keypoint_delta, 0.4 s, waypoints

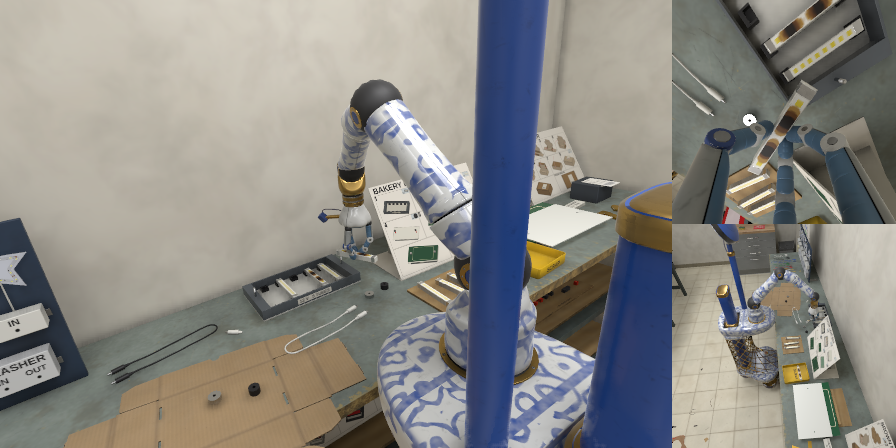R 13 478 987, -1 100 1, 54 0 84, 10, tips 0 -22 147, 8 6 145, -5 5 146. Base. Camera 594, -4 36 93, 99 10 0

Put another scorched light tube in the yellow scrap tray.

R619510501512500504492500492t500510496i493495496m509493494 B500500500
